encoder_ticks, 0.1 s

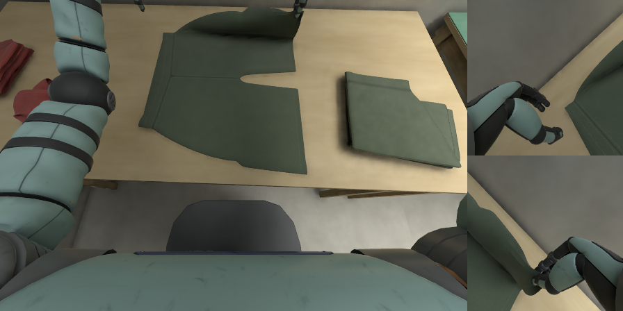R joints 118 54 -107 76 84 -50 80, 741 -186 117, 17 0 -99, 98 -4 17, 1, tips 13 25 104, 18 38 104, 3 39 106. L joints 80 27 1 66 54 -116 52, 730 248 146, 0 0 -100, -100 -9 0, 40, tips 13 -13 104, 18 -65 105, 4 -66 105. Torso joints 137. Base. Head 0 56. Camera 196 0 416, 31 0 -95, 0 -100 0
3391,2658,829,2908,3008,1475,2954,1,13,25,104,18,38,104,3,39,106,2957,2356,2057,2803,2667,734,2639,40,13,-13,104,18,-65,105,4,-66,105,137,0,0,2048,2048,2686

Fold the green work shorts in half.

3386,2624,844,2877,3024,1477,2927,0,17,61,86,14,16,90,5,26,98,2957,2356,2058,2804,2668,734,2639,40,13,-13,104,18,-66,105,4,-66,106,137,0,0,2030,2049,2686
